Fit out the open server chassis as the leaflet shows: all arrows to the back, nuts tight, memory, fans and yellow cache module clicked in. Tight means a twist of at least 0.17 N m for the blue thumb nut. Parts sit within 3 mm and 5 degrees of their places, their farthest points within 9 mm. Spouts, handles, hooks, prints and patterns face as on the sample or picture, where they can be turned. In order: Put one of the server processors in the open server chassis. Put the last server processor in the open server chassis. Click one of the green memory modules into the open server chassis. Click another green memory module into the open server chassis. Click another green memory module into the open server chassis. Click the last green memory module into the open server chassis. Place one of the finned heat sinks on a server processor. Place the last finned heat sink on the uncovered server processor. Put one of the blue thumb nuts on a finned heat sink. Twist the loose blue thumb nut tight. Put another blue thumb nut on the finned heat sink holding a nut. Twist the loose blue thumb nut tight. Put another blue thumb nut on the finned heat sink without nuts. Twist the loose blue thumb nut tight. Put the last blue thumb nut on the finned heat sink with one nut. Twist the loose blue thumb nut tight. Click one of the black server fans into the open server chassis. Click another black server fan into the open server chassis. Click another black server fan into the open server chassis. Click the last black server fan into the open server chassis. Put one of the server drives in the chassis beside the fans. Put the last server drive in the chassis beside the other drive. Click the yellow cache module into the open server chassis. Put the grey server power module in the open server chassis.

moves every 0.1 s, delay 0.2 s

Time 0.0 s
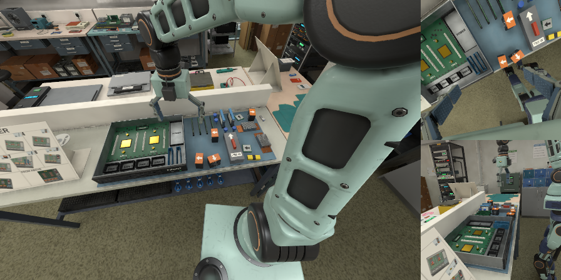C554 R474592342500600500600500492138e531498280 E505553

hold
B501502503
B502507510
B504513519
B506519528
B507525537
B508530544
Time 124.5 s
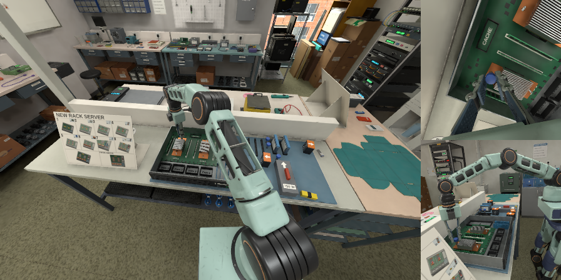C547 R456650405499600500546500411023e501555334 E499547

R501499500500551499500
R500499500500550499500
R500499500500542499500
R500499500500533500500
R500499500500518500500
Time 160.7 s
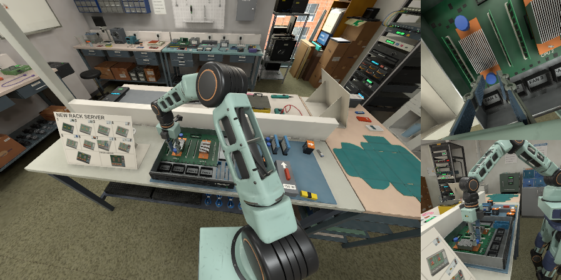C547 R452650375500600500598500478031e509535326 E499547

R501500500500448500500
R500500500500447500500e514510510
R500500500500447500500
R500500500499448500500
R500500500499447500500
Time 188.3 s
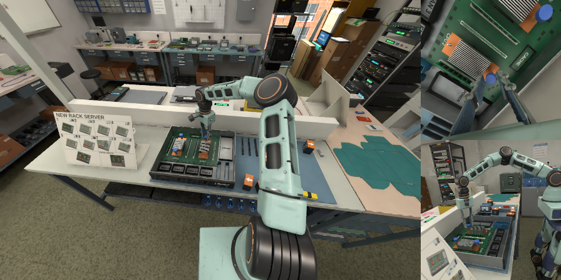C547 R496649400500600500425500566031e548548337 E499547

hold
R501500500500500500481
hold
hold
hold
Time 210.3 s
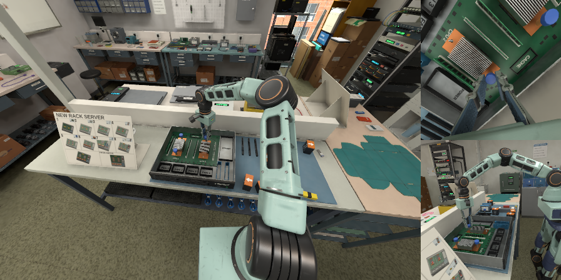C547 R496650400500600500429500570023e548548337 E499547

R500499499500553500500
R500499500501553500500e490491496
R500499500501553500500
R500499500501555500500
R500499500501554500500
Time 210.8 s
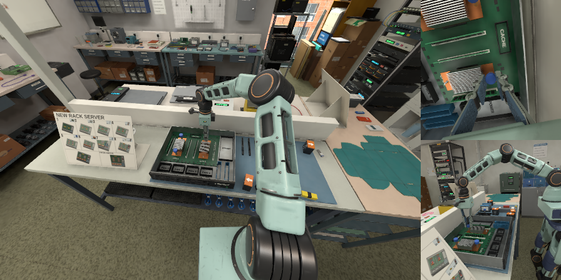C547 R496650400499600499516501599023e542544335 E499547

R500499500501554499500
R500499500501555499500
R500499500501556499500e487493496
R500499500500556499500
R500499500500557499500
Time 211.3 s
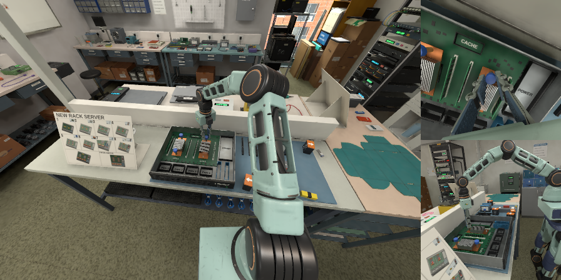C547 R496650400499600499591501542023e534539333 E499547

R500499500501557499500
R500499500501557500500
R500499500500557500500
R500500500500556500500
R501500500500556499500
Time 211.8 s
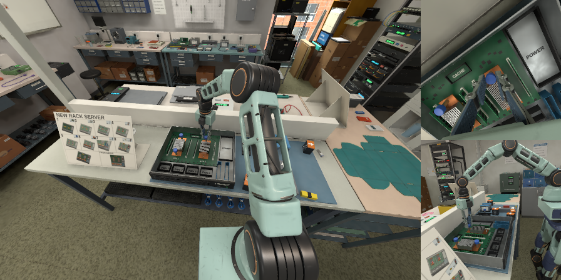C547 R496650400499600500585501447024e527536331 E499547

R500500500500557499500
R500500500500556499500e487498495
R500500500500556500500
R500500500500556500500
R500500500500557500500
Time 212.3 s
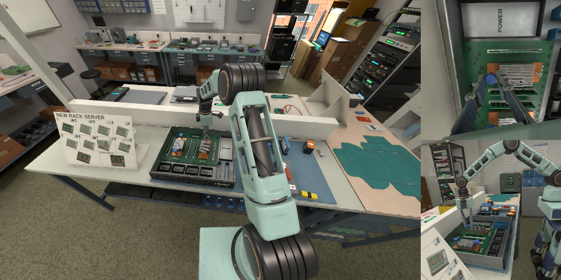C547 R496650400500600500502500400024e519535329 E499547

R500500500501555500500
R500500500501548500500
R500500500500538500500
R500500500500523499500
R501500499500510499500
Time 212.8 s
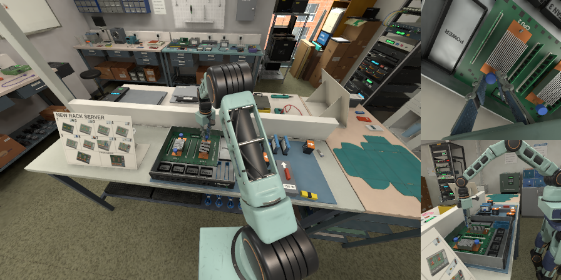C547 R496651400499600500421499439024e511535327 E499547

hold
hold
R500500499500503500510
R500500499500503500509
hold
hold
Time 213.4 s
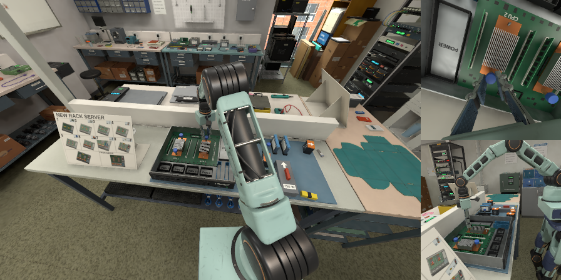C547 R496651400499600500411499455023e510535326 E499547

hold
hold
hold
R500500501
hold
hold
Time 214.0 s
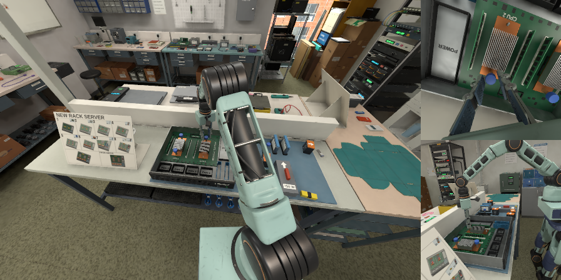C547 R496651400500600500410499457032e509535326 E499547

hold
R500494500
R501487500500499500500
R508481499500497500500
R518479499500494500506
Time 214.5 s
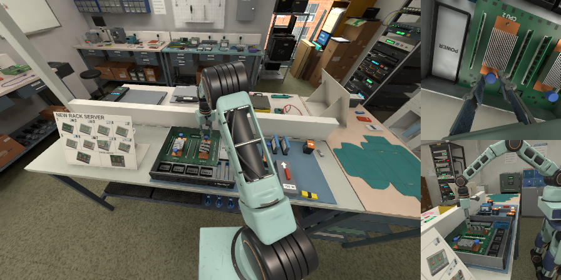C547 R496649400500600500410499457032e510535326 E499547

R530482497500489500500
R539487496500484500500
R544492496499482500500e529489497
R545495496499481500500
R546498497500481500500
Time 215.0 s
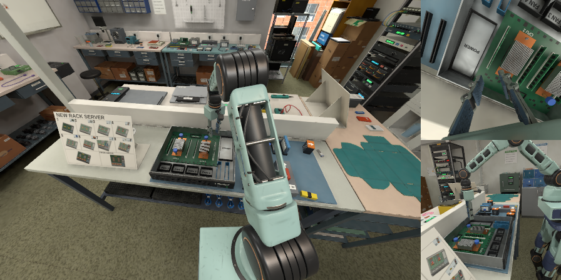C547 R510640398500600500420500440038e517528322 E499547

R546499496500481500500
R545499496500481500500
R545500496500481500500
R546500496500481499500
R546500496500482499500
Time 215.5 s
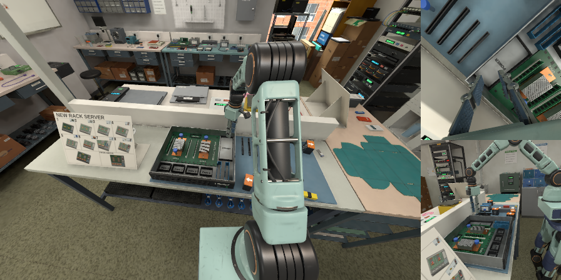C547 R535639396499600500446500416038e532524321 E499547

R545500496500481500500
R545500496499481500500
R546500496499481500500
R544501496500481500500e528504498
R546503496500481500500e529505497
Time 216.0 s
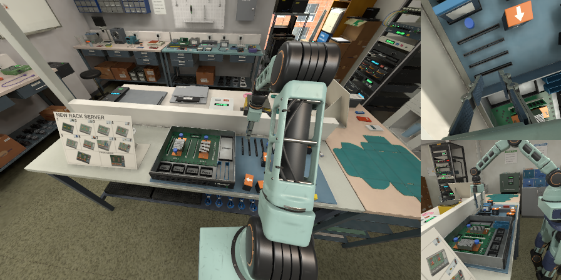C547 R560639394499600500479499402038e545524320 E499547

R545505496500482500500e527507499
R542508497500483500500e525509500
R540510497500484499500
R532515497500489499500
R523518498501494500500
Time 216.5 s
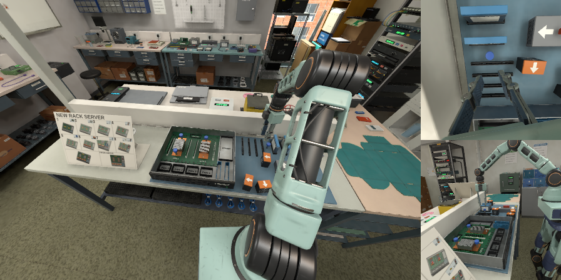C547 R584642391499600500513500401038e560527319 E499547

R513515499
R506510499
R501505500500500499500
hold
hold
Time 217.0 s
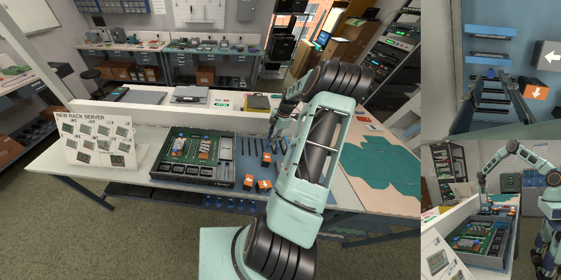C547 R592649390499600500521500402038e567532320 E499547

hold
R500504500
R500509500
R500514500
R500516500
R500513500
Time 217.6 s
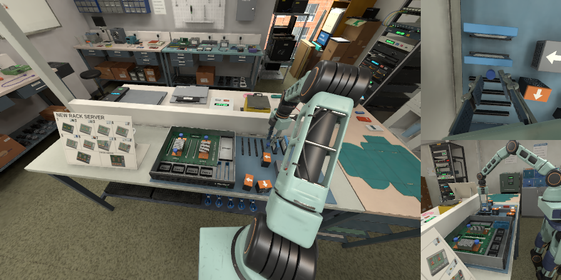C547 R592651390500600500521500402038e567533321 E499547

R500509500
R500505500
hold
hold
R500500500500500500474
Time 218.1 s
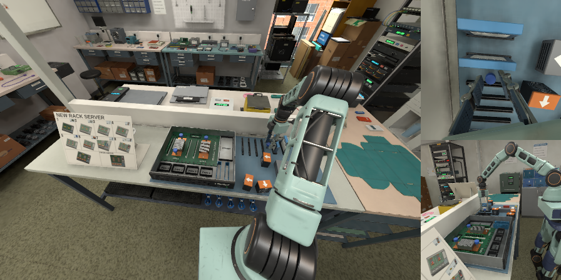C547 R592657390500600500521500402038e568536323 E499547

hold
hold
hold
hold
hold
R499499500
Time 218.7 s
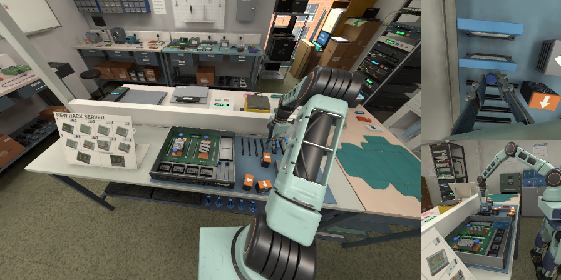C547 R592657390500600500521500402023e568536323 E499547

R499493500
R498486500
R495475499500498500500
R490468498500496500500
R483465496500493500500
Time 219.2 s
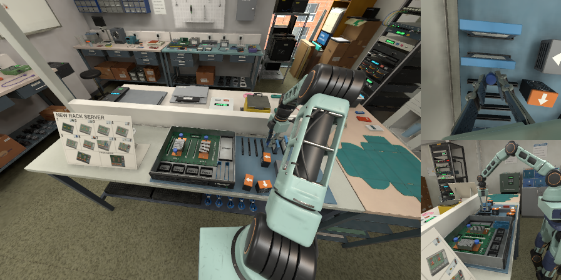C547 R592654390500600500521500402023e567534322 E499547

R477469494499489501500
R471476494499485500500
R467481493499483500500
R464486492499482500500e490486488
R463491492500481501500
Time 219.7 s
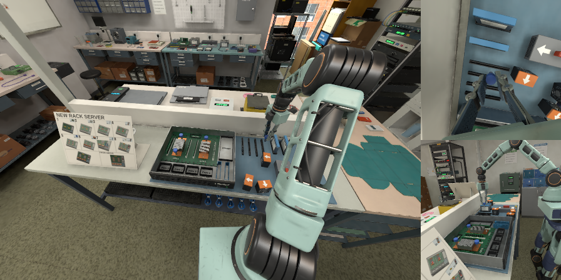C547 R582638388500600500538500407023e561524315 E499547

R463495492500481501500
R462497492499481500500
R462499491499482500500
R462500492500482501500
R463500492500481501500
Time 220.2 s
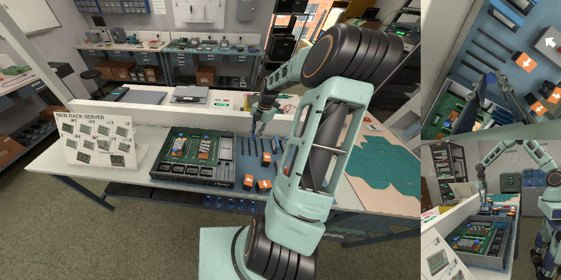C547 R562633384500600500568500426023e555517310 E499547

R463500492500481500500
R462500492500481500500
R462500491499481500500
R463500491499481501500
R463500492500481501500
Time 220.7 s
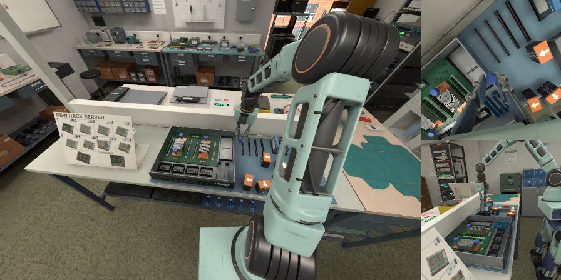C547 R541633380500600500589500454023e548514307 E499547

R463500492500482501500e494499500
R463501491500482500500e493500501
R464501492500481500500e492501502
R462502492500481500500
R462504491500481501500
